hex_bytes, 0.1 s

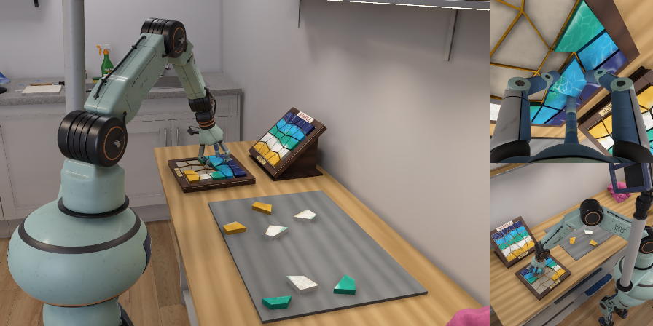R -95 606 1605, 21 96 20, 85 -28 45, 45, tips 0 -29 146, 27 16 147, -27 15 146. Base. Camera 654, 1 36 93, 100 -1 0

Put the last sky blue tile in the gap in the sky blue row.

800800800800800800A9B8007E48018238148027DE814800800800800
